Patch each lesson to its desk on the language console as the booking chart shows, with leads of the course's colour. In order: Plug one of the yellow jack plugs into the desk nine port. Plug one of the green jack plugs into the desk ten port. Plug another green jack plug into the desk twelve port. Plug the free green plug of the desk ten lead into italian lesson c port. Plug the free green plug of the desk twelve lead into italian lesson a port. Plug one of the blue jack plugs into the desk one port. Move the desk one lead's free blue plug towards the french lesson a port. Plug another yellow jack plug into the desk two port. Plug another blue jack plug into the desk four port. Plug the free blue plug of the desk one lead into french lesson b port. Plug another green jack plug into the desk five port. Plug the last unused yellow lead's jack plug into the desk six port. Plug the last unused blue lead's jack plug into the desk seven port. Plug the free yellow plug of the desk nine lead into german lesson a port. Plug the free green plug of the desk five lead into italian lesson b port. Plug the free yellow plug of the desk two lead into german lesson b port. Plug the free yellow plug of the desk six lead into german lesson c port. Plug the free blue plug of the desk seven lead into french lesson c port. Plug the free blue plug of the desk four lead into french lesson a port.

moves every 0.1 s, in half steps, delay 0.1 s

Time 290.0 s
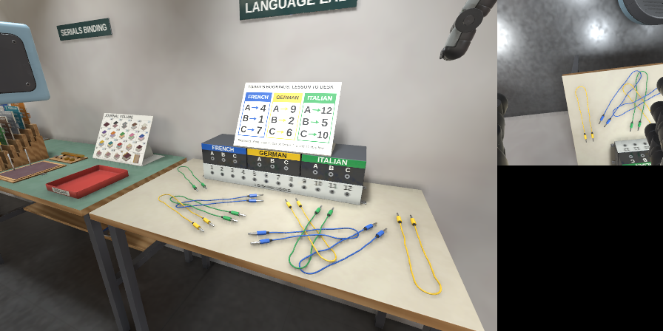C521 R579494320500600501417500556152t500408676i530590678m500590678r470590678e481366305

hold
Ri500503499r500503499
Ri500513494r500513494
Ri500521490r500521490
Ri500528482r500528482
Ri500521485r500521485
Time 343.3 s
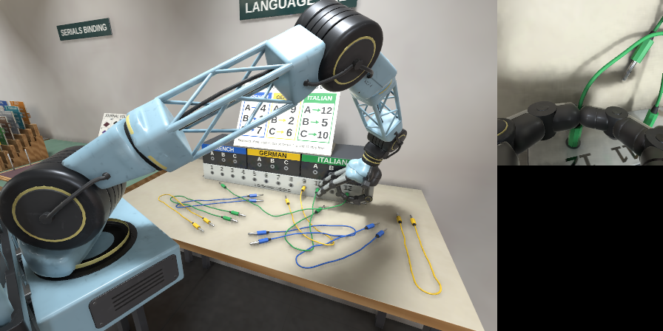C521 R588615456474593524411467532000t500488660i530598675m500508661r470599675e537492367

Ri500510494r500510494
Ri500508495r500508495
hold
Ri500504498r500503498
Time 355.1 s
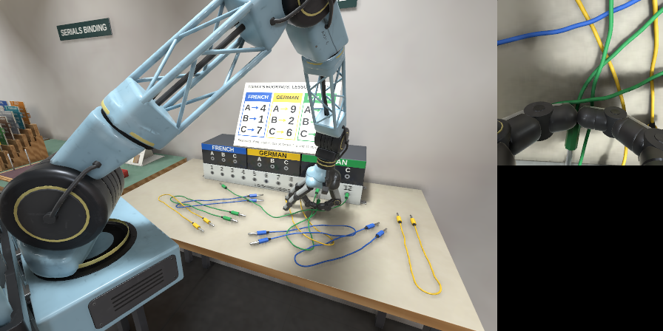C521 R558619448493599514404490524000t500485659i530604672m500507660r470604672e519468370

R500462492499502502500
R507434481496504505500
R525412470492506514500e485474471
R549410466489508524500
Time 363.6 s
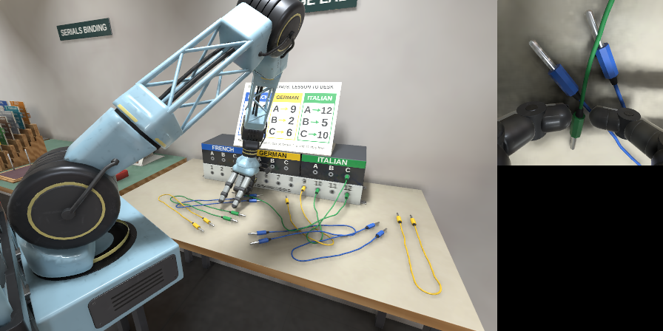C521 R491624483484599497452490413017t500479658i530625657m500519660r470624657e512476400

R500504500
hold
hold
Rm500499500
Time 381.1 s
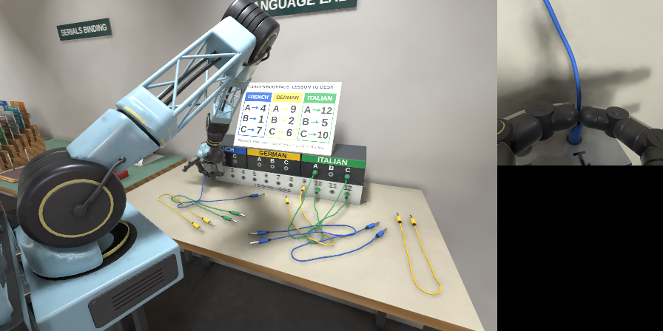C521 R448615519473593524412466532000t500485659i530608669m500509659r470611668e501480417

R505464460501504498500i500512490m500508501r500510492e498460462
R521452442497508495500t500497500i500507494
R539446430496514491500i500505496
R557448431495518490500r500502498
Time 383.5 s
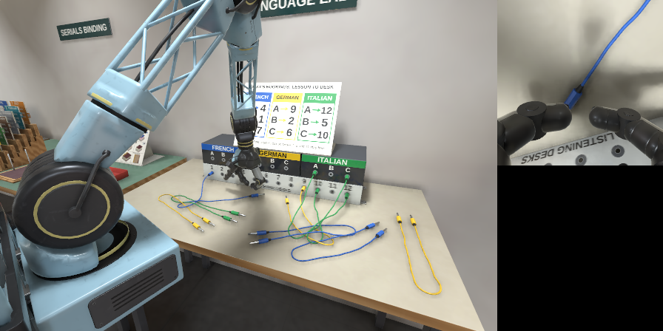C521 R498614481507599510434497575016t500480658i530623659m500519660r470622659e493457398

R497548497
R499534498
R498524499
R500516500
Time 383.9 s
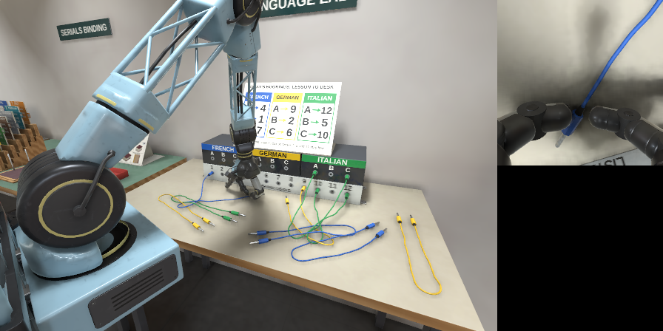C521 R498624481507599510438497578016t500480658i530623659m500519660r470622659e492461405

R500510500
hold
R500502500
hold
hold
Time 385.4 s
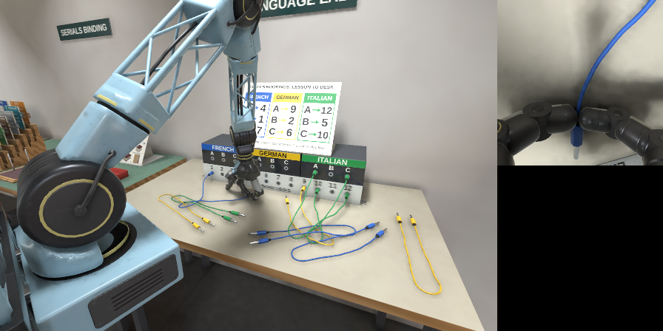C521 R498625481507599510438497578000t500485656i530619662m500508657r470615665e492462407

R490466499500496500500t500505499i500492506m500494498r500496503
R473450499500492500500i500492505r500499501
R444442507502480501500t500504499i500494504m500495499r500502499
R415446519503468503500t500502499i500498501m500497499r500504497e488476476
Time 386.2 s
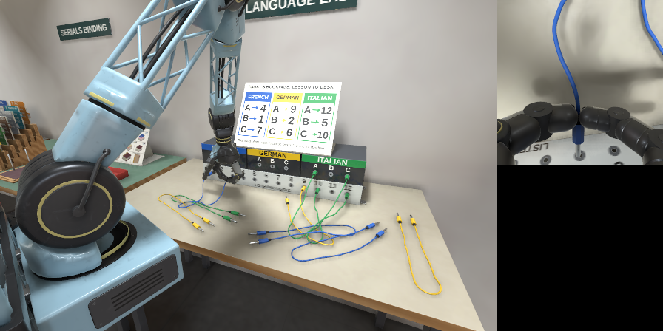C521 R472609488501599514417493555001t500486657i530609669m500509659r470610669e487454401

R389496539501472504500i500505496r500508494
R388498541503474505500i500504497
R388500541503476505500i500503498r500506495
R390504541501478504500e482528549
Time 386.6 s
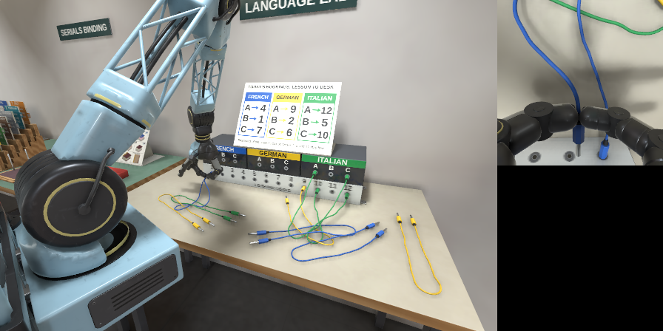C521 R448608496496599515408490537000t500486658i530614665m500509659r470617664e482457409

R391510539501484504500i500500501r500501499e472530554
R390514541501490502500i500498501e456526558
R389522539i500497502r500502498e442528563
R395532539i500499500
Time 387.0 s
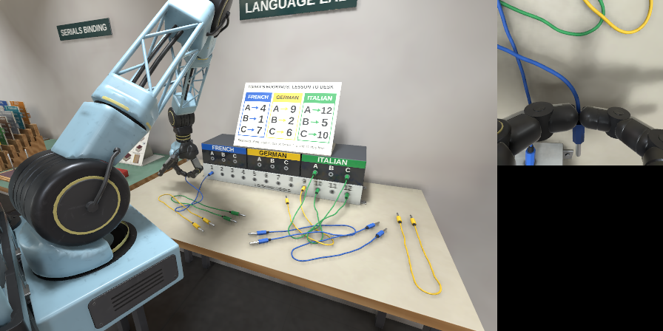C521 R424610505492599514404489527000t500486658i530614666m500510659r470615665e475462420

R416546530i500499500
R440552520i500501500
R468550511i500501500r500506496
R486540504i500501499
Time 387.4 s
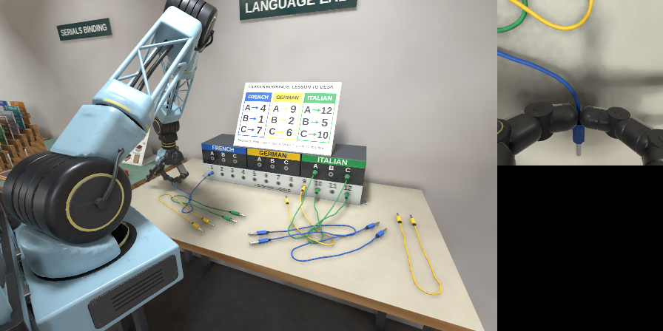C521 R408620511493599514404489527000t500486658i530614666m500510659r470613667e464470433

R498522501i500501499r500506495
hold
Rr500499501
Ri500499501r500496503
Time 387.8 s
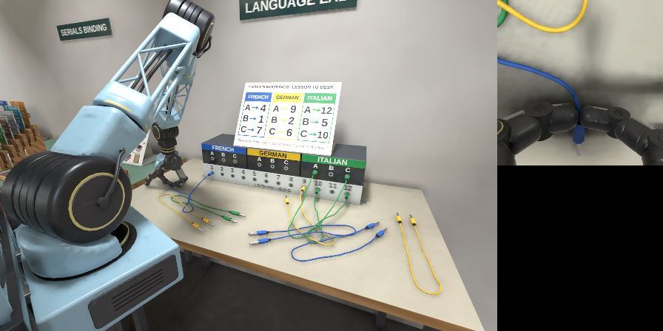C521 R407625511492599515404489527000t500486658i530615665m500510659r470619662e461473437

hold
Rt500501499i500501499m500499499r500499500
R500498500t500497500i500507495m500505500r500506495
Rt500494501i500510492m500508501r500510492
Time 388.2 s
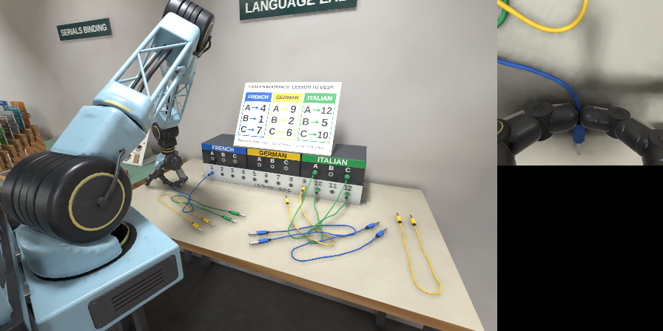C521 R407624511492599515404489527001t500486658i530615665m500510659r470615665e461473437

R500498500t500493501i500509493m500509501
Rt500495500m500506501r500505496
R501496498
R501492498
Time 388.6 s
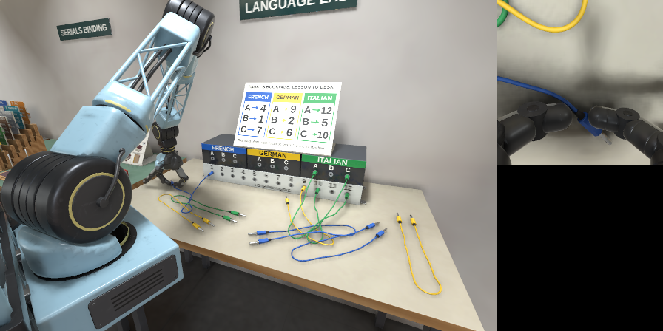C521 R407624511492599515404488527016t500480658i530624658m500519660r470625657e461473437

R501482498
R502464494500506500500
R506446485500514500500
R519434464501532498500
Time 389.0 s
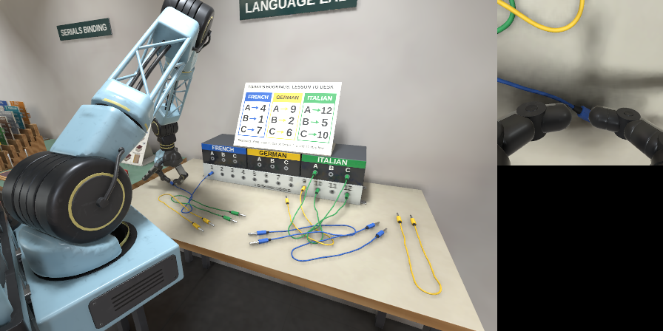C521 R408619510493599515405488530016t500479658i530624658m500519660r470625657e461470434

R530434440499548498500
R537442423499556498500
R543454415497558497500
R547464409497558497500e467436426
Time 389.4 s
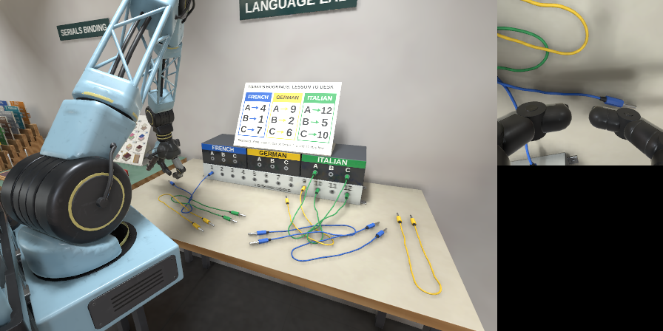C521 R414606497500599517421489561016t500479658i530624658m500519660r470625657e454454420

R550470406496558499500e471442427
R552474405496558499500e470448429
R550478404497558497500e472454432
R551482402494558498500e475462435
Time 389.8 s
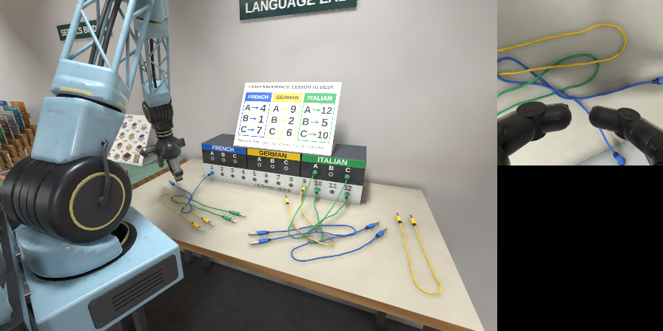C521 R425599477507599514454491589016t500479658i530624658m500519660r470625657e447440404

R551486402494558498500e478466438
R550490404494558498500
R550494404496558499500
R552500407496558501500
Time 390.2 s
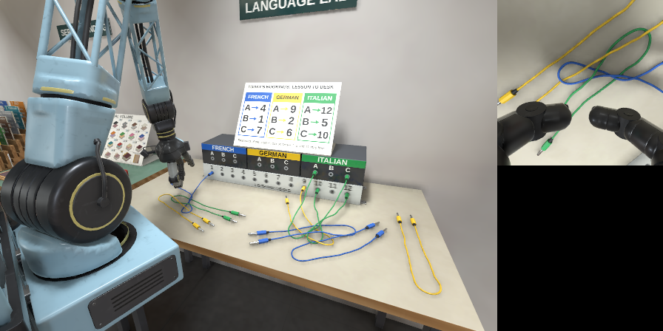C521 R436597456512599507496493600017t500479658i530624658m500519660r470625657e442433390

R553508409496560501500
R547522424494554500500
R536534440496544499500
R524540461496528499500
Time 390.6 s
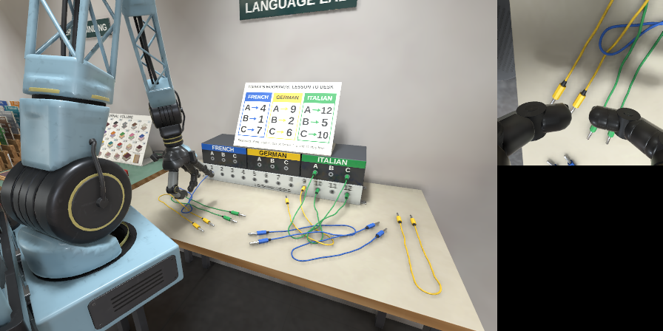C521 R446599438513599500537496593017t500479658i530624658m500519660r470625657e441429382

R513538477498514499500
R507524490
hold
R500498500500500500500
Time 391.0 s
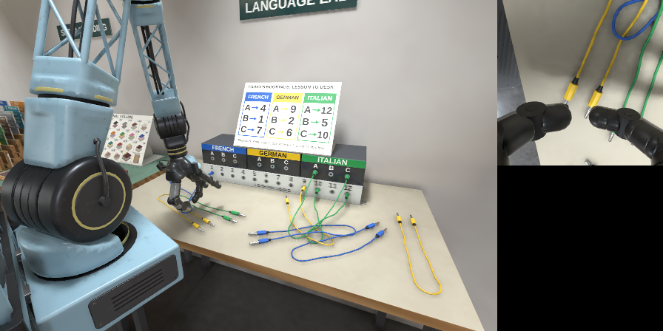C521 R449606434513599497546496589017t500479658i530623658m500519660r470625657e442432388

R500498500
hold
R500502500
R500518500
R501536498
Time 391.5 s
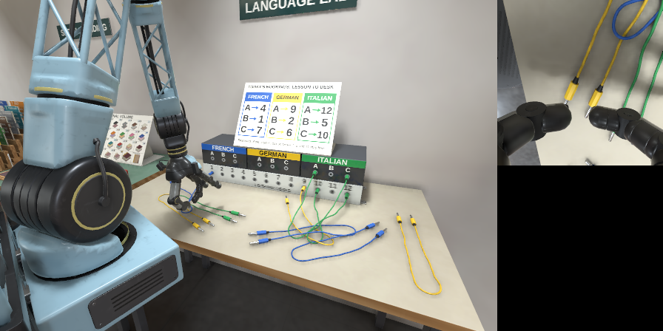C521 R449606434513599497546496589017t500479658i530623658m500519660r470625657e442432388

R499552498
R497558495500498500500
R497556495
R499548496
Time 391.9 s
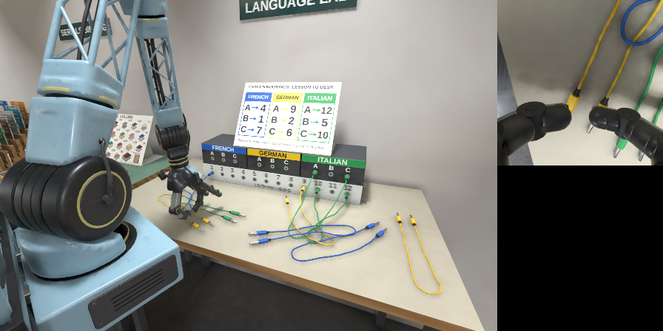C521 R449616433512599497546497589017t500479658i530623658m500519660r470625657e441437400

R501536498
R500526500
R500516500
R500510500
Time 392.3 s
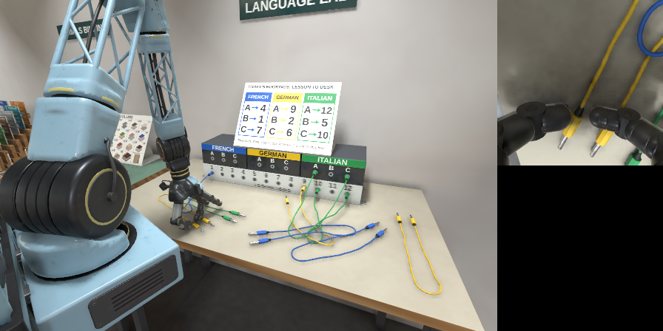C521 R449624433512599497546497589017t500479658i530623658m500519660r470625657e437443410

hold
R500504500i500502498
Rt500500501
Rm500499500
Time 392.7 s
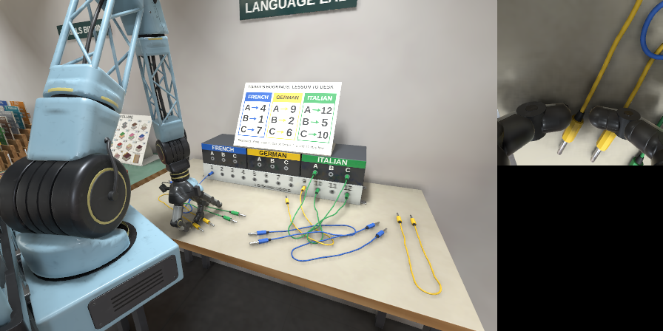C521 R449626433513599498546496589016t500479657i530624658m500519660r470625657e436444412

Rt500501501
R500502500t500504501i500501499m500495500
R500500500
Rt500504501m500495500
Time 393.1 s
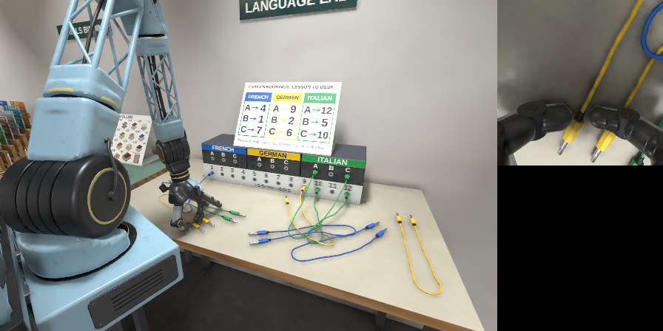C521 R449625433513599498546496589014t500480657i530624658m500518660r470625657e436443412

Rt500504500m500495500
Rt500500501m500495500
R500500500t500503498i500499500m500493496r500498501
R500498500t500509495i500496503m500485491r500495504
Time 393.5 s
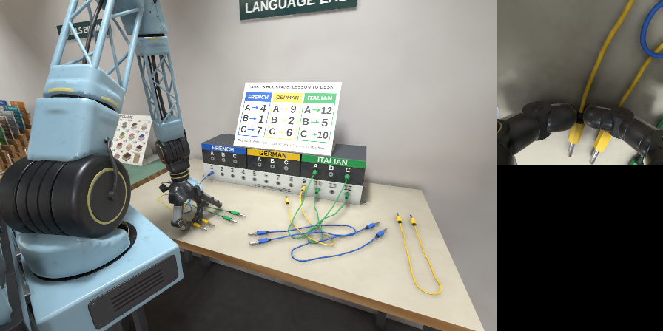C521 R449625433513599498546496589005t500484658i530624658m500512660r470625657e436443411

R500496500t500515491i500493506m500478485r500492507
R499492498t500512493i500491508m500483490r500492506
R499486498t500511494i500491507m500484491r500492506
R496468505500494500500t500509495m500487493r500492506
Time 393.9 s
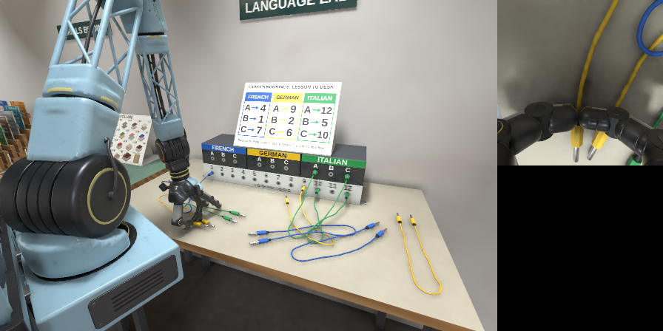C521 R448624433513599498546496589000t500486657i530618663m500508658r470618663e436442410

R494452515502486501500t500507497m500490495r500492505
R493446531506470502500t500504498i500498501m500494497r500492505
R494450550509454505500t500503499i500500499m500497499r500497502
R497462560511446505500i500502498m500496499r500502499
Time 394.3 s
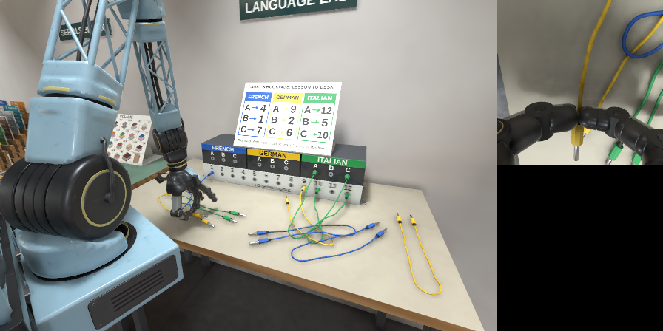C521 R447615436512599502535494594000t500486657i530611668m500509659r470608670e440437400

R503476563510446507500i500502498r500505496
R504488566510448509500i500503498m500495498r500505496
R508496567508450509500t500504498m500494497e565514504
R508498565508452509500e566520509
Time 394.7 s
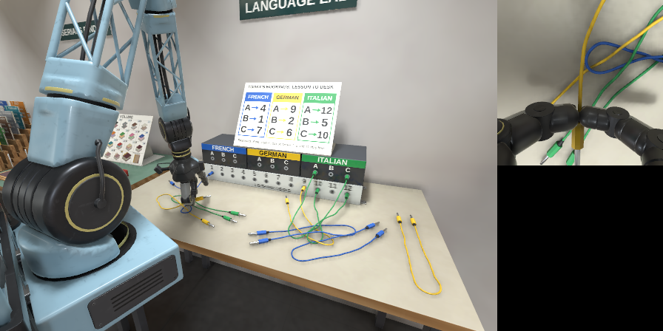C521 R447609450505599513496488599000t500487658i530612667m500509660r470610668e450436394

R508500567507452510500t500505498m500493496r500501500e578528510
R510504567507452510500i500499501m500492495r500500501e593536510
R512506568507452512500e601544512
R511508572507452512500t500506497i500497502m500490495r500497502e608556514
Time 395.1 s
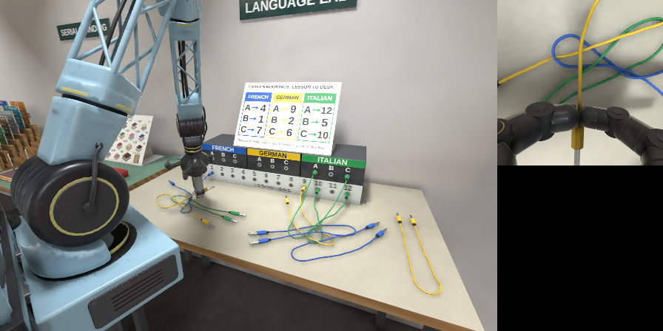C521 R448609464494598517462482591000t500487658i530614666m500509660r470614666e466441396

R512508574504450514500m500490494r500499500e610566517
R515510577504450514500t500507496i500497502m500489493e602574523
R517512584502448513500t500508496i500497502m500488493r500498501e588580534
R519516587502446513500t500508495i500497502m500487492r500496502e570586547
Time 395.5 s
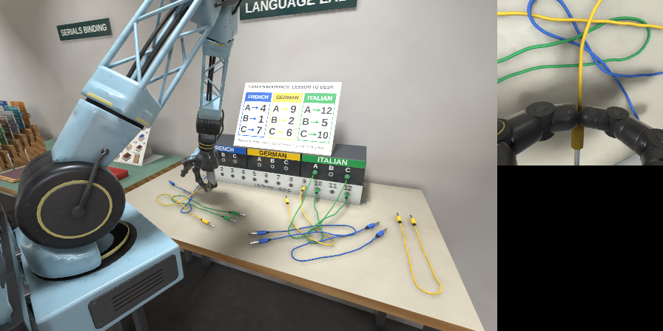C521 R450611480479597515434474570000t500487658i530611668m500509660r470611667e488454400

R519518585501452513500e552582552
R518518576499460510500t500509495i500497502m500485491r500496503e542580550
R516516559500474506500e530566540
R514516544501488504500t500510494i500497502m500484490r500497502
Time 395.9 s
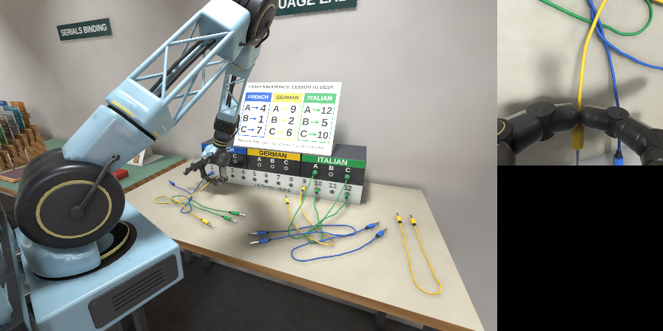C521 R454614498466594505416468543000t500487658i530608670m500509660r470608669e500472410

R510508524
R504502507500500500500i500497502r500496502
R501500498501500498500t500507496i500495503m500488493r500493504
Rm500489493r500492504
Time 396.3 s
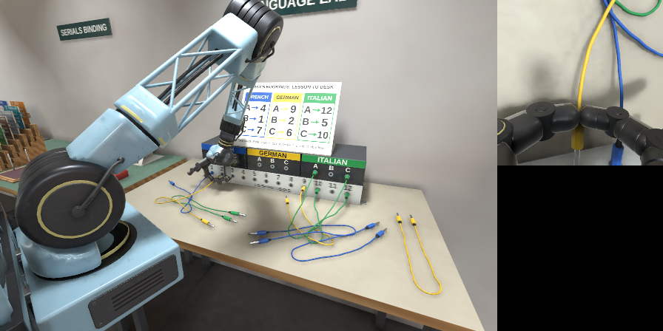C521 R456616504464593503414466538000t500487658i530605672m500509660r470604671e503479414

R500500500i500496502
Rr500495502
R501500504
R502504509500502500500i500498501
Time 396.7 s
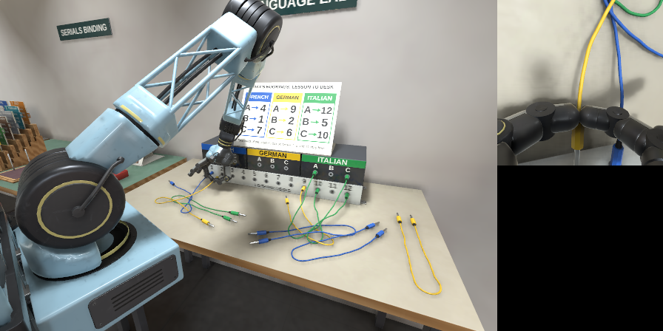C521 R456616504465594503414466538000t500487658i530600674m500509660r470597675e502478414

R503504511
R503502511500502500500
R506504516500502500500
R506508523502502501500
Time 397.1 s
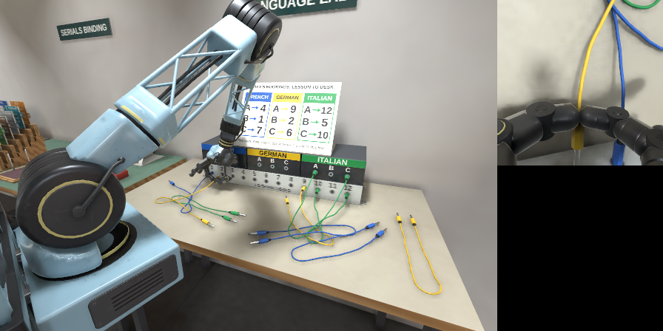C521 R457617506465594503414466539000t500487658i530599675m500509660r470595676e502480415

R506502516512500495500
R505490506524500490500
R502484499529498487500t500508495i500498500m500487492
R502490499529498487500t500510494m500485490
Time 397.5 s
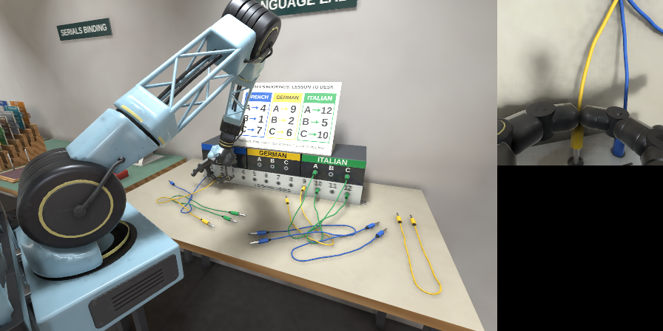C521 R458617509468594511413466537000t500487658i530598675m500509660r470595676e501478415

R503494503521500493500t500512493i500498501m500482489
R503496505t500513492i500498501m500480487
R505498506502500499500t500515490m500478485
Rt500516489m500477484
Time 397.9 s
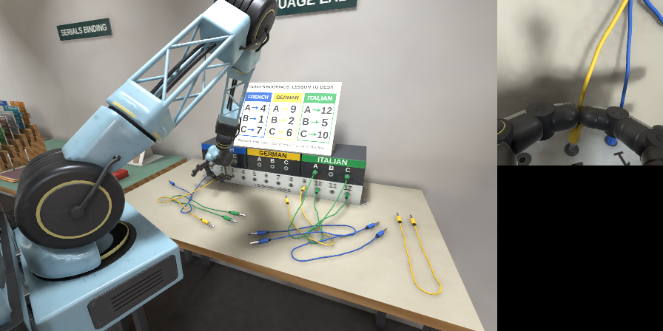C521 R459616509473593524412466532000t500487659i530596676m500509660r470595676e499472411

hold
hold
R506498514
R512498524
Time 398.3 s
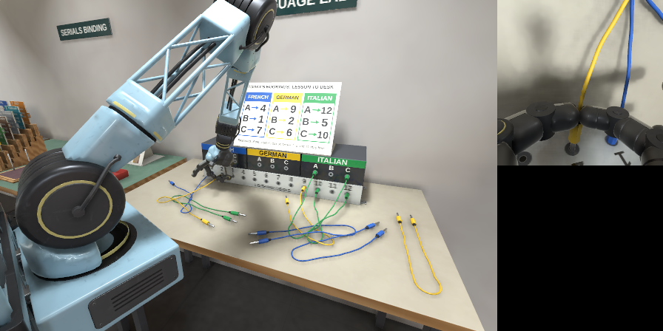C521 R459616510473593524411466531000t500487659i530595676m500509660r470595676e499472411

R515498529
R516496532
R512496524
R506496514
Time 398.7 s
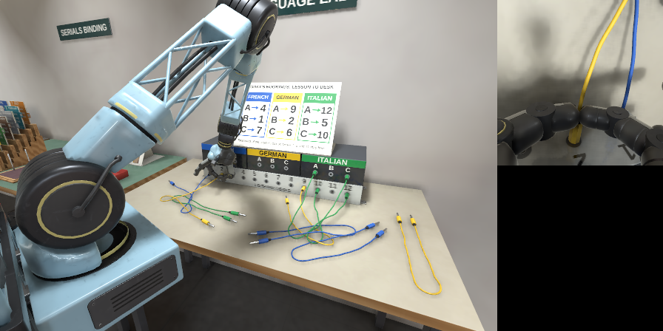C521 R461616514473593524411466531000t500487659i530595676m500509660r470595676e500475413

hold
hold
R501496504
R499496496
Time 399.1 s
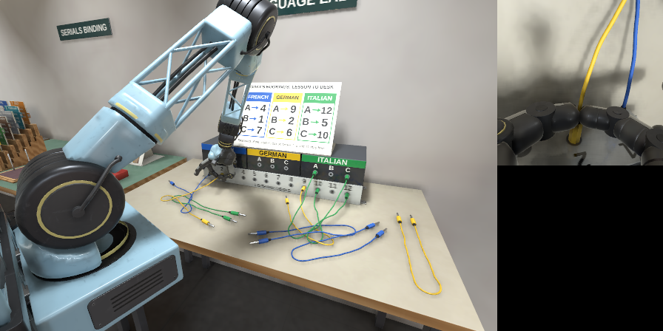C521 R461616514473593524411466531000t500487659i530595676m500509660r470595676e500475413

R498496493
hold
hold
R499498498t500514490i500503499m500479485r500502499
Rt500505495i500514492m500491493r500513493
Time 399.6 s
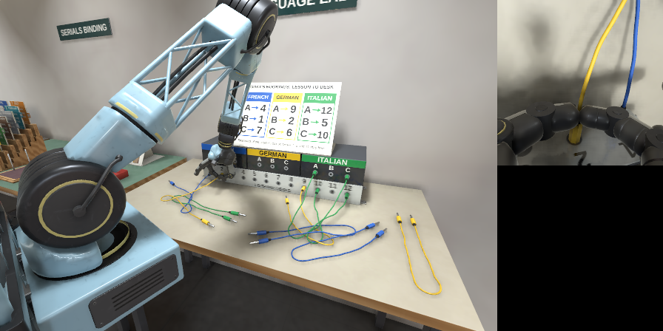C521 R461616514473593525411466531000t500487659i530595676m500509661r470595676e500474413

R497496495t500495499i500517491m500505498r500525484
R498494487t500492500i500521487m500510499r500522487
R501480469t500492500i500518487m500511500r500515489
R506464450498502499500t500494500i500513490r500509493
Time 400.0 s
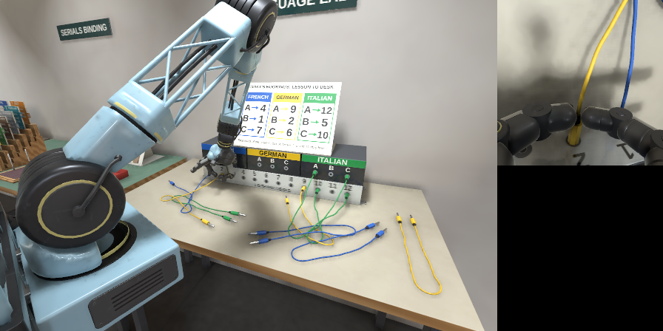C521 R460615512473593525411466531008t500483658i530614666m500514659r470619662e499473412

R520450424495506496500t500498499i500508493m500503501
R533444407493510494500r500503497
R542446398493512494500r500505496
R551452394493512494500i500503497
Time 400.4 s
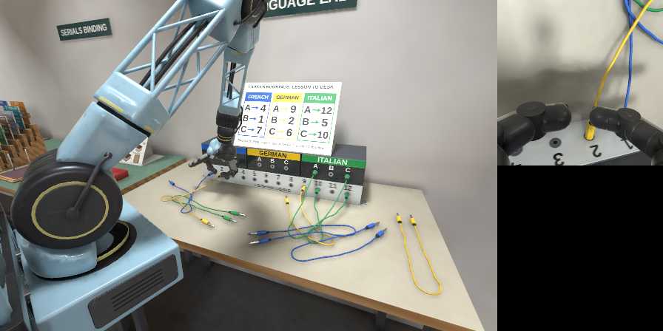C521 R465604495478595524412470537017t500479658i530622659m500519660r470620661e496460399

R557456396491512495500
R559458396491512495500r500504496
R561462397491510495500
R563462397491510495500
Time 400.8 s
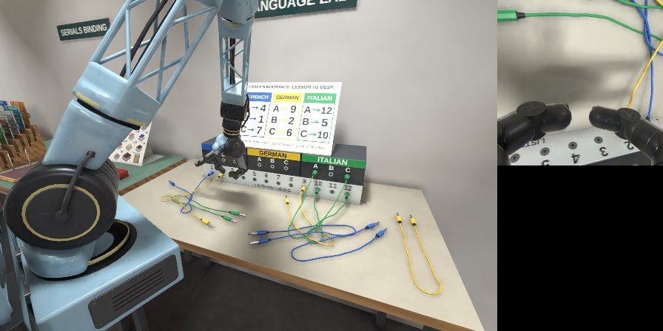C521 R477595473484596521415476546017t500479658i530623659m500519660r470622659e491447380

R564462400491512495500r500504496
R565464398491512495500r500503497
R565466398491512495500
R567466398489512495500
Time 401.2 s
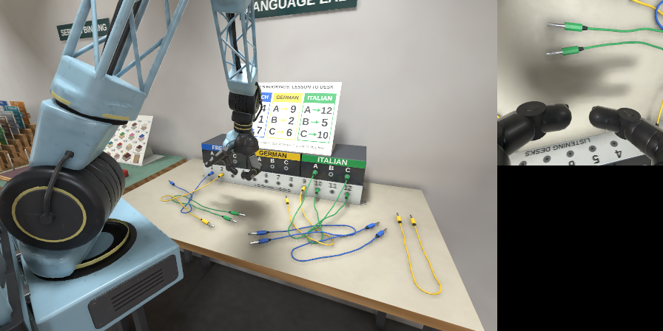C521 R491587451489598518418481554017t500479658i530623659m500519660r470621660e484438362

R568466401489512495500
R569468399490512497500r500503497
R569468399490512497500
R571468400491512495500
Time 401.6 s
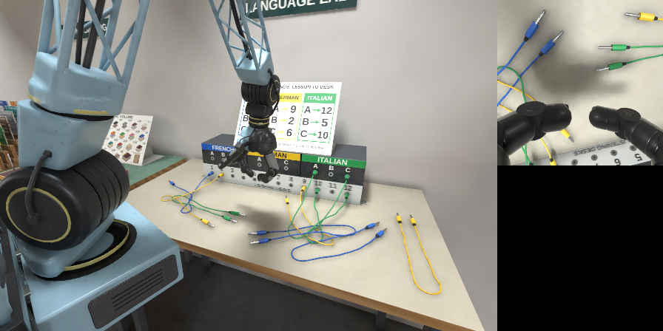C521 R505581429494599513423487562017t500479658i530623659m500519660r470620661e474431349

R572470402489512495500r500503497
R576472401488512497500
R580474404488512497500r500503497
R578476408489512495500r500503497
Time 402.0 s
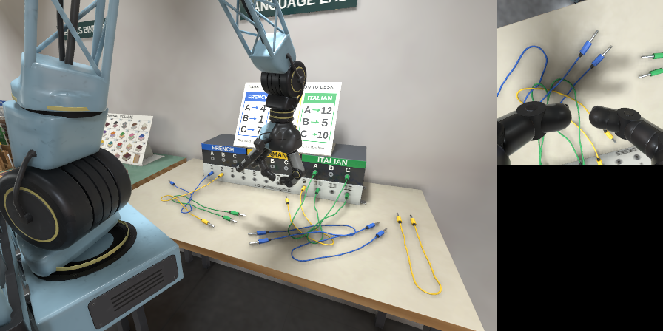C521 R521574408497600507428493569017t500479658i530623659m500519660r470618663e464428342

R575482422491512495500r500503497
R568490436492510498500r500503497
R557498454494506498500r500504496
R543500473
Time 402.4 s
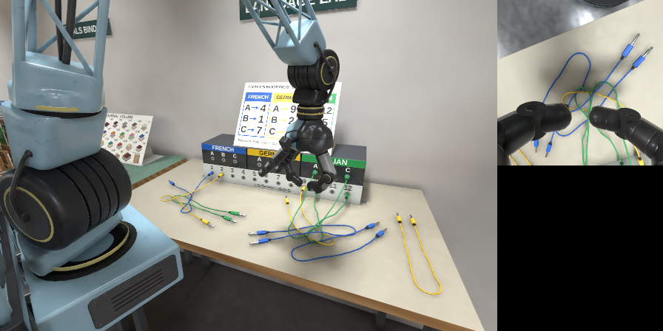C521 R536571393500600502433498574017t500479658i530623659m500519660r470616665e464428338

R522500488r500506495
R507500496
R500502500498500499500
R500500500r500505496
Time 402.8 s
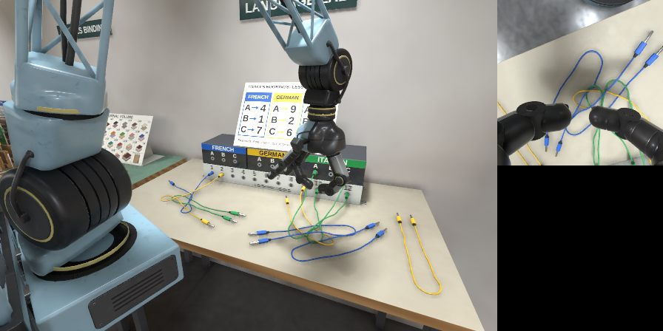C521 R540571390500600501434499575017t500479658i530623659m500519660r470617663e467429337

Rr500505496
Rr500505496
Rr500505496
R497500503500492500500e502502492
